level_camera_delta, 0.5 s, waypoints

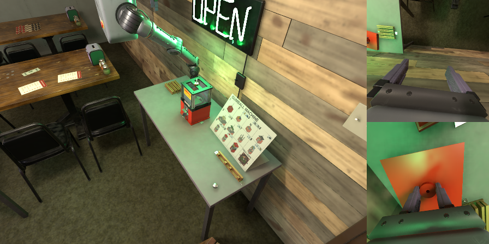R 88 1079 1466, 0 100 0, -95 0 -31, 40. L -247 561 1975, 0 100 0, -41 0 91, 94. Base. Camera 1854, 0 70 72, 100 0 0

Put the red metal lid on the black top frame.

R490450500500500500490 L500500500 B500500500
